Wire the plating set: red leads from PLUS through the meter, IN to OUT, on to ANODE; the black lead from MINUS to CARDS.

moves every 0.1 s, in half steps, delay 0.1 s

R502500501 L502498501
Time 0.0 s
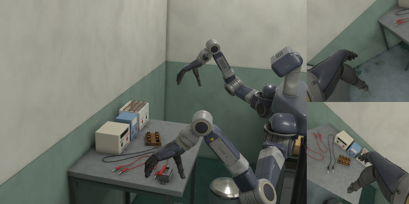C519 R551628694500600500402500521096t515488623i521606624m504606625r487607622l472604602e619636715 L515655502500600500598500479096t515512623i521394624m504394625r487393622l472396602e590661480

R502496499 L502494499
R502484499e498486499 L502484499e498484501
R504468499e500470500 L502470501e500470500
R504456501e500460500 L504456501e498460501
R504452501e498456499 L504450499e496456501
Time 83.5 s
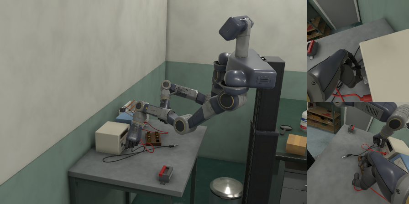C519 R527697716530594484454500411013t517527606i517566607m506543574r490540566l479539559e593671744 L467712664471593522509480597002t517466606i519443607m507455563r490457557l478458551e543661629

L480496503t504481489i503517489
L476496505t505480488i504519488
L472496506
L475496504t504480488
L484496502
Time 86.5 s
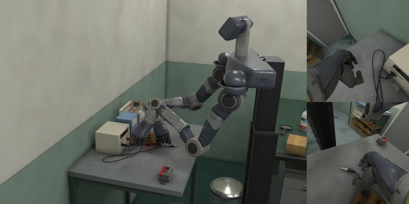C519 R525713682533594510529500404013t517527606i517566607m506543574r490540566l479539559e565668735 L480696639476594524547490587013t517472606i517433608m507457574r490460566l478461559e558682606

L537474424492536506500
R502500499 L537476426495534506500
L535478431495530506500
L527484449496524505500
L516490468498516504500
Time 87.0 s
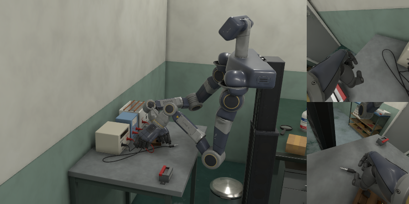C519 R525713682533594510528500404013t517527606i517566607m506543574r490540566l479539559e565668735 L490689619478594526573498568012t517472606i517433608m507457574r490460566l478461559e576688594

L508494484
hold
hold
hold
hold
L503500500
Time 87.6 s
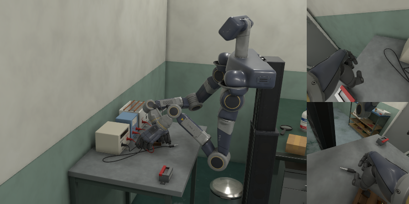C519 R525713682533594510528500404013t517527606i517566607m506543574r490540566l479539559e565668735 L492688615479594527578500563012t517472606i517433608m507457574r490460566l478461559e580689592

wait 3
R508504501
R514512502
R519520505 L503498500
R523524507500498500500
R516524505
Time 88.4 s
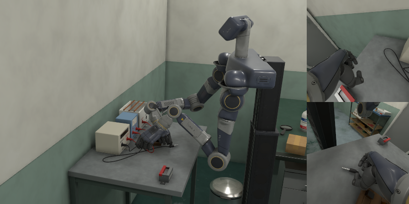C519 R528716683533594510529500404013t517527606i517566607m506543574r490540566l479539559e568670735 L493688615479594527578500563012t517472606i517433608m507457574r490460566l478461559e580689592

R508520501
R504516499
R503514500
R503510500
R502506499
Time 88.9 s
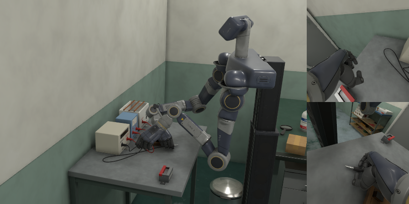C519 R530722684533594510529500404013t517527606i517566607m506543574r490540566l479539559e571672734 L493688615479594527578500563012t517472606i517433608m507457574r490460566l478461559e580689592

Rt500500501
hold
Ri500500501
hold
Rt500504501i501496501
Rt500505500i501495500
Ri500495500
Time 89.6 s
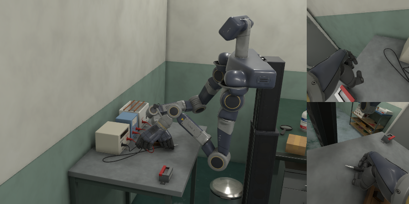C519 R530722684533594510529500404010t518529606i518564608m506543574r490540566l479539559e570672734 L493688615479594527578500563012t517472606i517433608m507457574r490460566l478461559e580689592

Ri500495500
Ri500495500
Rt499502500i500495500
Rt499499500i500499500
Rt500502499i501498499m500500499r500500499l500500499
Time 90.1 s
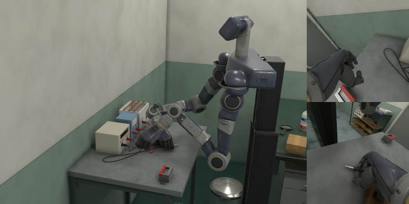C519 R530722683533594510529500404004t518532606i518559608m506543574r490540566l479539559e571672734 L493688615479594527578500563012t517472606i517433608m507457574r490460566l478461559e580689592

Rt500506497i501494497m500500497r500500497l501500497
Rt500508497i501492496
Rm500500497r500500497l501501497
R501496502t501508497i502491497m500500497r500500497
R501488502m500500497r500500497l500500498e497494510
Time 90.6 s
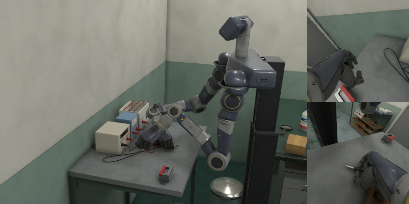C519 R530722683533594510529500404002t518534605i518558607m506544570r490540562l479539556e571672734 L493688615479594527578500563012t517472606i517433608m507457574r490460566l478461559e580689592

R505480506500504500500t500507497i501493497m500500497r500500497l500500498e505494514
R509474516500510500500t500504498i500495497m500500497r500500497l500500498
R517476529500520500500i500496498m500500497l500501498
R526482543500528500500m500500497r499501498
R529486551500534500500m500501498l500501499
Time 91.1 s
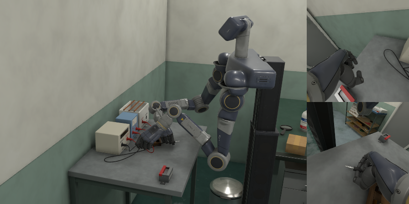C519 R532717689534594506518500402002t518534606i518558608m506544565r491540558l479540553e576672737 L492688615479594527578500563012t517472606i517433608m507457574r490460566l478461559e580689592

R531488554500536500500t501503499r500502499l500501499
R528490554502536499500t501504498i501495497m500501499e572510505
R522490549502536499500t501505498i501494497e563496517
R516488543500536497500t500504498i501495497r499501499e554494512
R512488539500536497500e546502498
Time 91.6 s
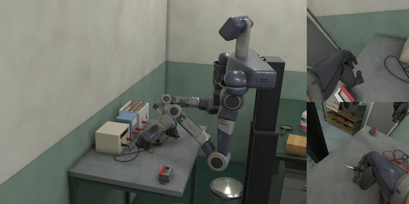C519 R539714703534594495484500401003t518534606i518558608m506545563r490542557l478541551e596675740 L493688615479594527578500563012t517472606i517433608m507457574r490460566l478461559e580689592

R505490534499536498500e540506490
R504490532499536498500t501503499
R505488534499536496500
R505488534499536496500
R504488532499534498500
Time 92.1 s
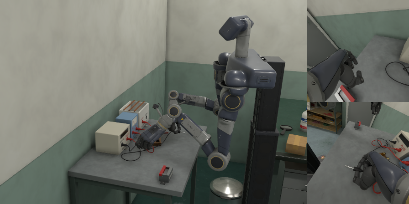C519 R540711712532593482450500413003t518534606i519558608m506545563r490542556l478541551e608677737 L493688615479594527578500563012t517472606i517433608m507457574r490460566l478461559e580689592

R505488534499534498500
R507488532499536498500
R506488531499536498500
R504490532499536498500
R504488532499534498500
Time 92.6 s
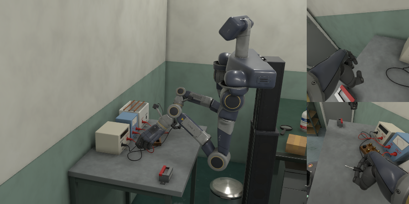C519 R541708721525592470424500435003t518533606i519558608m506545563r490542556l478541551e615679730 L493688615479594527578500563012t517472606i517433608m507457574r490460566l478461559e580689592

R505488534499534498500e509512468
R504488532499536498500e488524448
R502486529500536497500e479526446
R502484526500534497500t500504498e481520459
R501482527498534497500i501496498e483514468
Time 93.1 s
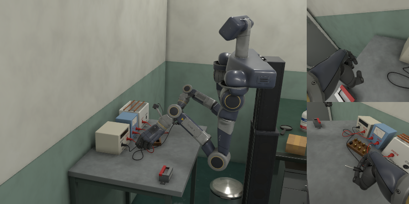C519 R541705730515591462406501465003t518533606i519558608m506545563r490542556l478541551e615684719 L493688615479594527578500563012t517472606i517433608m507457574r490460566l478461559e580689592

R499482526498536497500e483510471
R499482526499536498500e482508473
R498482527499536498500e483508478
R499482526498536497500e484506482
R499482526498536497500e484506482
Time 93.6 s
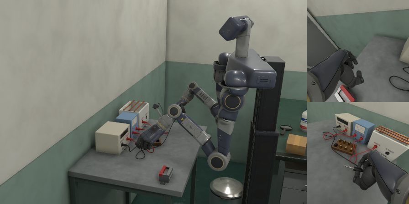C519 R540700737503590457400502499003t518534606i519558608m506545563r490542556l478541551e610687711 L493688615479594527578500563012t517472606i517433608m507457574r490460566l478461559e580689592

R499482526499536498500e485504484
R499482526499534498500e486504485
R499482526499534498500e486502488
R499484526499536498500e487502487
R499482526497536500500e489502488
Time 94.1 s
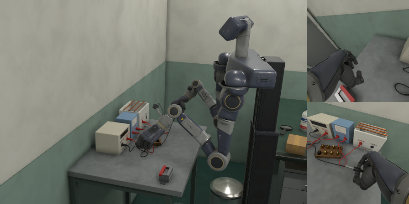C519 R539695745489589456405505532003t518534606i519558608m506545563r490542556l478541551e606688707 L493688615479594527578500563012t517472606i517433608m507457574r490460566l478461559e580689592

R498482524497536500500e490502490
R495486524499536498500
R493490520499536498500
R488494517499536498500
R484498515500534497500
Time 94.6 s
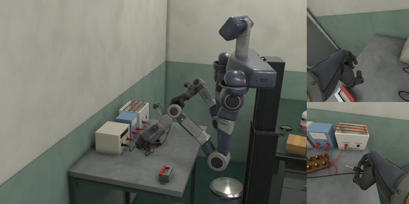C519 R537692752476588460422507563003t518534606i519558608m506545563r490542556l478541551e604689704 L493688615479594527578500563012t517472606i517433608m507457574r490460566l478461559e580689592

R480502513499534496500
R477502513499536496500
R477502513500536497500
R481502512500532497500
R490502507499520498500
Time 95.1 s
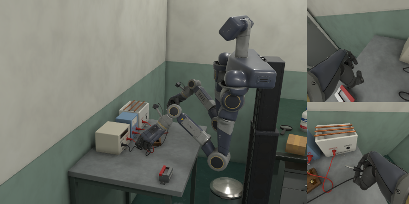C519 R530693756467589469448510585003t518534606i519558608m506545563r490542556l478541551e603689702 L493688615479594527578500563012t517472606i517433608m507457574r490460566l478461559e580689592

hold
hold
R500498497
hold
R502498499
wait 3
R500500500500504500500
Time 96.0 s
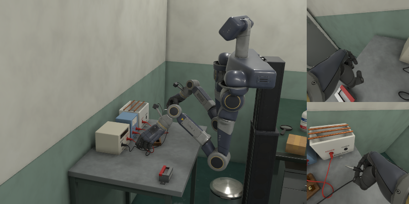C519 R529693757466589470453511587003t518534606i519558608m506545563r490542556l478541551e603689702 L493688615479594527578500563012t517472606i517433608m507457574r490460566l478461559e580689592

R491502504499516498500
R482504509499528496500
R480502513499534496500
R478502514498536497500
R477504513498536497500
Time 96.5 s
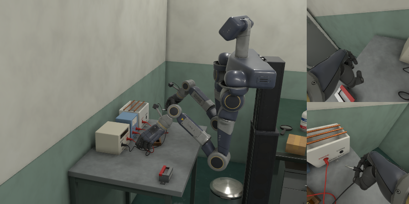C519 R525694760462590477473513595003t518534606i519558608m506545563r490542556l478541551e602689705 L493688615479594527578500563012t517472606i517433608m507457574r490460566l478461559e580689592

R477504513499536498500
R477508513499534498500
R476514511498532497500
R472524509496530495500
R468534507496528495500
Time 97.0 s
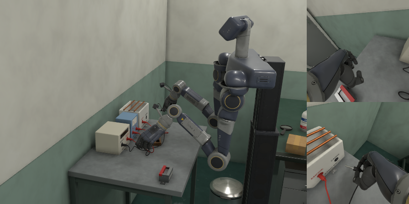C519 R517697764459590488505516599003t518534606i519558608m506545563r490542556l478541551e598688713 L493688615479594527578500563012t517472606i517433608m507457574r490460566l478461559e580689592

R466540508495526496500t501504498i500496498e477488535
R466540508495524496500
R469540506495524496500
R471538505496522498500t501505498i501494497r500501500
R478528504499516498500t501503499i501496498
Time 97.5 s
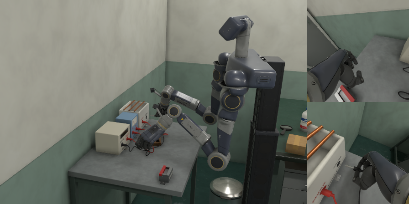C519 R508709766461592493530520593003t519534606i518558608m506545563r490542556l478541551e591685721 L493688616479594527578500563012t517472606i517433608m507457574r490460566l478461559e580689592

R487516503499510498500
R494506499
R502500499500502500500
hold
hold
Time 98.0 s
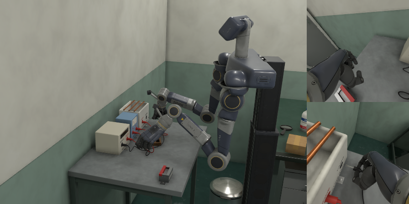C519 R505712767461592495536520591003t519533606i519558608m506545563r490543556l478541551e587683723 L493688616479594527578500563012t517472606i517433608m507457574r490460566l478461559e580689592

hold
R497498500500496500500
R492498503500492500500
R489498506500492500500
R489498506500492500500
R488500504
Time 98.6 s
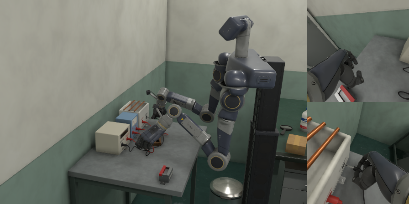C519 R503712768462592493532520593003t519533606i519558608m506545563r490543556l478541551e587683724 L493688615479594527578500563012t517472606i517433608m507457574r490460566l478461559e580689592

R488498501
R491498502
R496498501
hold
hold
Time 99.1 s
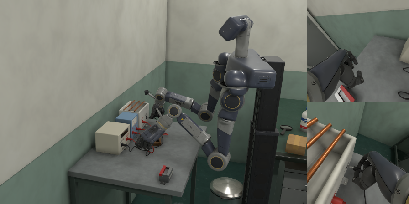C519 R500712769462592492530520593003t519533606i519558608m506545563r490543556l478541551e585681726 L493688615479594527578500563012t517472606i517433608m507457574r490460566l478461559e580689592

R502498499
hold
Rt500505498i501495497m500500501
R500498500t500508496i502492495
R497498500t500509496i502491495
R493498500t500510496i501490495m500500499
R490498500
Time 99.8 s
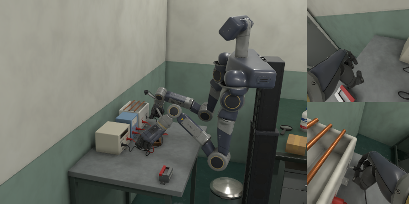C519 R500712769462592492531520593002t519534606i520557608m506545564r490543556l478541551e584681726 L493688616479594527578500563012t517472606i517433608m507457574r490460566l478461559e580689592

R486496501t501512495i501488494
R482496503t502514493i503486492
R481498505t503516491i504485490r500500499
R481498505t503517490i504483489
R476496505t504519489i504482488
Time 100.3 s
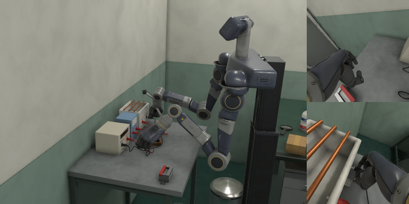C519 R497712770462592492531520593001t517535606i518557607m506545563r490543556l478541551e582680728 L493688615478594527578500563012t517472606i517433608m507457574r490460566l478461559e580689592

R472496506t505520488i504481487
R473498508t504520488
R481498505
R487496503
L500500500
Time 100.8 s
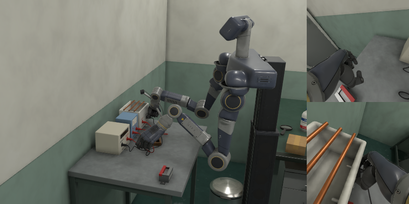C519 R494712771462592493531520593001t515535605i519557607m506545563r490543556l478541551e579678730 L493687615478594527578500563012t517472606i517433608m507457574r490460566l478461559e580689592

R496496501e502496509
R502496499
R503498498500498500500
hold
hold
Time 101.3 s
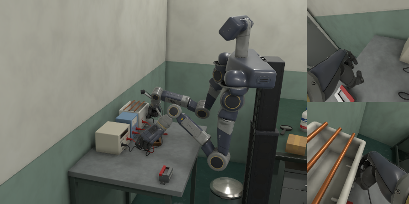C519 R494712770462592492531520593001t516535606i519557608m506545563r490543556l478541551e580678730 L492688615479594527578500563012t517472606i517433608m507457574r490460566l478461559e580689592

Rt503515492i503485491
Rt501505497i501494497
Rt500499500i500501500
Rt500498500i500502500
R502498499t500497500i500503500
Rt500496500i500503500
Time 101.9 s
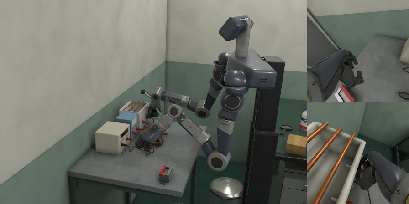C519 R494712770462592492530520593004t516533606i518560608m506545563r490543556l478541551e580678730 L492688615479594527578500563012t517472606i517433608m507457574r490460566l478461559e580689592

Rt500489500i499513499m500499505r500500503l500499502
Rt499481505i497519501m500498507r500499504l500498505
Rt499486503i497515502m500499507r500498507l500499504
Rm500500506r500499504
Rr500501503l501500502
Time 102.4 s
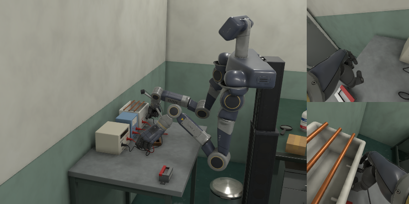C519 R494712771462592492530520593031t515515609i516579609m506543570r490541562l478540556e580678730 L493688615479594527578500563012t517472606i517433608m507457574r490460566l478461559e580689592

Rr500500502
Rm500500501r500500502
Rm500500501l500500502
Rr500499501
R506494498r500499501
R508488497r500499501
R515478493
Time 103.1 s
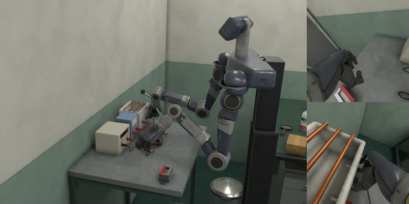C519 R495712770462592492530520593032t515514609i515580610m506543574r490540565l478540559e580678730 L492688615479594527578500563012t517472606i517433608m507457574r490460566l478461559e580689592

R523468490500498500500l501499501
R531462481502492499500
R537458472504486499500
R540464460507478500500
R541470451510470497500
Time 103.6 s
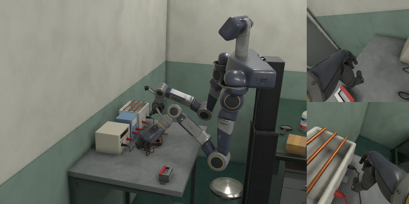C519 R501703767463592491525519595032t515514609i515580610m506543574r490540566l479539560e585681728 L492688616479594527578500563012t517472606i517433608m507457574r490460566l478461559e580689592

R541474448510468497500
R540476447512468499500
R540476447513466500500
R541476448511466502500
R540476450510468500500
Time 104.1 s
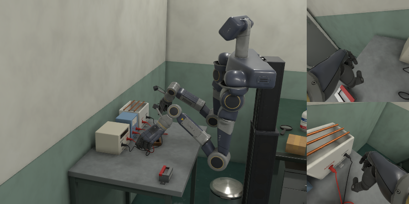C519 R512696753466594491495508600032t515514609i515580610m506543574r490540566l479539560e597687714 L492688615479594527578500563012t517472606i517433608m507457574r490460566l478461559e580689592

R535478453510470500500
R526484465507476502500
R517490477504486502500
R510494490503494500500
hold
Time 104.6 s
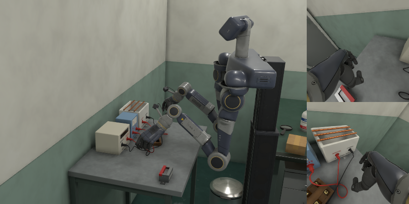C519 R520691742467594490472500596032t515514609i515580610m506543574r490540566l479539560e604689697 L493688615479594527578500563012t517472606i517433608m507457574r490460566l478461559e580689592

hold
hold
R502500499
hold
hold
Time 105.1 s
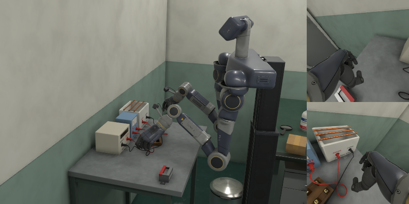C519 R521691742468594491471500596032t515514609i515580610m506543574r490540566l479539560e604689696 L492688615479594527578500563012t517472606i517433608m507457574r490460566l478461559e580689592

hold
hold
hold
hold
hold
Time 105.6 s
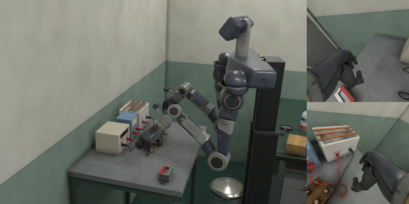C519 R521691742468594490471500596032t515514609i515580610m506543574r490540566l479539560e604689696 L492688615479594527578500563012t517472606i517433608m507457574r490460566l478461559e580689592

done
